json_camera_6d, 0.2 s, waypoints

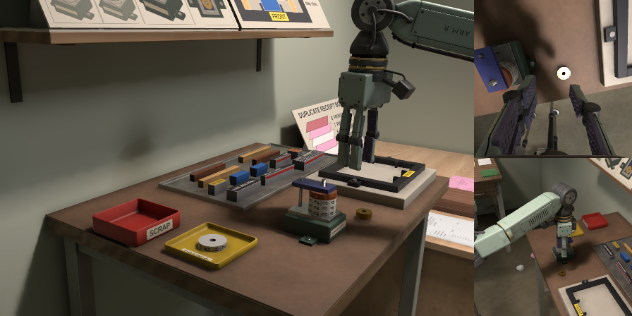R 219 -5 844, -2 96 28, 75 -17 64, 45. Camera 348, 1 -96 -27
{"arm": {"position": [0.219, -0.005, 0.844], "rotation": [-0.658, -0.221, 0.720, 0.753, -0.166, 0.637], "gripper": 0.045}}

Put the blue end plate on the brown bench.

{"arm": {"position": [0.178, -0.009, 0.819], "rotation": [-0.733, -0.194, 0.652, 0.680, -0.191, 0.708], "gripper": 0.045}}
